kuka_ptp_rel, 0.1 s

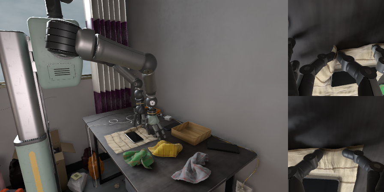R joints 77 -1 -126 62 -52 4 -124, 534 -14 747, 0 1 -100, 22 -98 -1, 34, tips 0 -33 144, 23 95 135, 0 19 143, -23 96 134. L joints 79 25 -123 78 -43 8 -120, 520 124 768, -7 -23 -97, 7 -97 22, 0, tips 0 10 147, 23 -78 145, 0 -7 148, -23 -78 145. Torso joints 812. Base. Camera 56 -872 1255, 43 87 -23, 89 -45 -4

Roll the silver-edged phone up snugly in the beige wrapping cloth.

R: PTP_REL {A1 -0.15, A2 -0.17, A3 -0.06, A4 -0.27, A5 0.06, A6 0.03, A7 -0.03}
R: GRIP(31.0)
R: SET_thumb({thumb_x 0.0, thumb_y -12.1, thumb_z 3.8})
R: SET_index({index_x 0.0, index_y 11.6, index_z -9.4})
R: SET_middle({middle_x 0.0, middle_y 17.7, middle_z 5.2})
R: SET_ring({ring_x 0.0, ring_y 11.6, ring_z -8.8})
